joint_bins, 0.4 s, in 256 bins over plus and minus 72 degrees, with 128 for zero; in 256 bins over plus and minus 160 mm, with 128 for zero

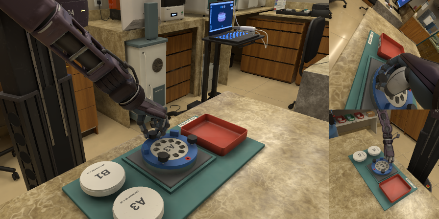R joints 98 47 -145 109 17 -14 75, 445 -155 64, -1 -1 -100, 69 72 -1, 15, tips 13 26 104, 21 54 105, 2 53 104, -8 36 47, -18 35 43. Torso joints 786. Base. Camera 699 -678 427, -34 82 -45, 92 39 0

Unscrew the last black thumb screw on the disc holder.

128 128 128 128 128 128 128 103 128 109 132 129 142 130 128 142 130 128 127 131 128 127 129 128 128 128 128
